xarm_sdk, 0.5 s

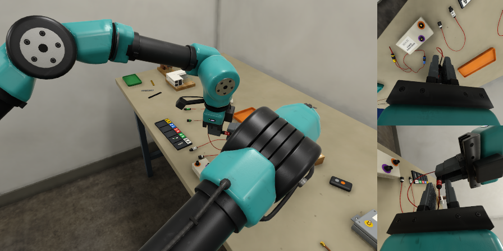R 719 -172 143, -21 98 1, 5 0 100, 23. L 696 -128 153, 16 11 -98, 96 22 18, 11. Camera 165 -393 600, 67 46 -59, 54 -84 -4
right.set_servo_cartesian([719.2, -172.1, 143.2, 89.2, -2.7, -167.6])
right.set_gripper_position(208)
left.set_servo_cartesian([695.6, -128.2, 153.4, 169.5, -4.0, 103.4])
left.set_gripper_position(97)

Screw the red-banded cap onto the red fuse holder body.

right.set_servo_cartesian([713.6, -173.4, 154.0, 89.3, 57.0, -168.5])
left.set_gripper_position(0)
